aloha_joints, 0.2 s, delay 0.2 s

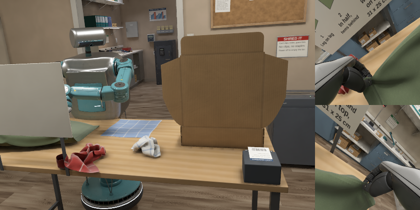R joints 88 46 -75 82 54 -69 50, 657 -304 113, 0 0 -100, 98 -18 0, 0, tips 15 45 122, 19 58 125, 3 56 124. L joints 81 19 -79 97 35 -96 88, 561 63 66, 0 0 -100, -96 -28 0, 0, tips 12 -45 122, 21 -58 125, 4 -59 125. Torso joints 254. Base. Camera 1639 870 536, -93 -26 -27, -25 97 -7
[1.406, 0.326, -1.386, 1.693, 0.616, -1.678, 1.539, 0.00, 0.012, -0.045, 0.122, 0.021, -0.058, 0.125, 0.004, -0.059, 0.125, 1.530, 0.797, -1.316, 1.435, 0.934, -1.206, 0.867, 0.00, 0.015, 0.045, 0.122, 0.019, 0.058, 0.125, 0.003, 0.056, 0.124, 0.254, 0.000, 0.000, 0.000]

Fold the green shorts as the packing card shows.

[1.427, 0.347, -1.358, 1.773, 0.653, -1.729, 1.525, 0.01, 0.020, -0.074, 0.105, 0.019, -0.035, 0.114, 0.005, -0.046, 0.119, 1.571, 0.873, -1.278, 1.577, 0.979, -1.294, 0.866, 0.00, 0.020, 0.075, 0.105, 0.020, 0.035, 0.114, 0.005, 0.047, 0.119, 0.254, 0.000, 0.000, 0.000]
